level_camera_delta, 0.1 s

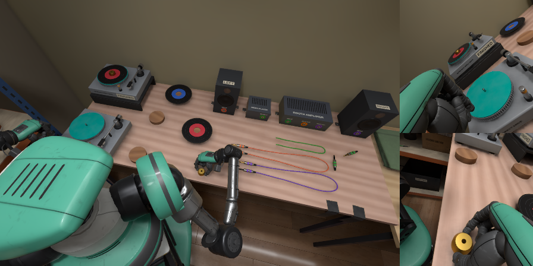R 16 895 364, -18 94 -28, -85 0 53, 21, tips 16 20 124, 15 68 126, 6 44 68, -10 40 61, -21 39 55. L -652 719 463, 12 94 32, -36 34 -87, 0, tips 21 -44 80, 18 -48 124, 6 -44 75, -10 -40 66, -22 -39 60. Base. Camera 913, 1 84 55, 100 -1 0

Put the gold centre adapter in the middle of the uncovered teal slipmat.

R473484512500498500485t500506499i501494499m500500499r500501499l500500499 L500500500t500500500i500500500m500500500r500500500l500500500
